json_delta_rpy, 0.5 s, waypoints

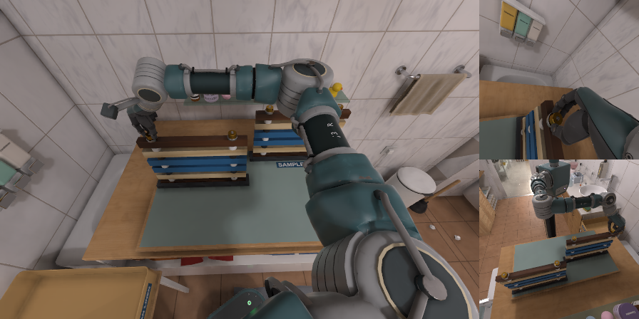R 634 -33 1146, 1 0 -100, 92 39 1, 17, tips 14 31 124, 25 63 125, 5 63 125, -10 41 57, -21 40 52. Base. Head -32 50. Camera 120 -45 1530, 55 -34 -76, -53 -85 0

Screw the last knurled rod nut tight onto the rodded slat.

{"arm": {"position": {"x": 0.5, "y": 1.1, "z": 0.7}, "rotation": {"roll": 0.0, "pitch": 0.5, "yaw": -57.6}, "grip": 0.03, "thumb": {"thumb_x": 4.1, "thumb_y": 15.3, "thumb_z": -4.9}, "index": {"index_x": -3.0, "index_y": -9.5, "index_z": -3.0}, "middle": {"middle_x": 0.5, "middle_y": -7.5, "middle_z": -3.0}, "ring": {"ring_x": -0.4, "ring_y": 1.5, "ring_z": -1.5}, "little": {"little_x": -0.1, "little_y": 1.1, "little_z": -1.3}}}
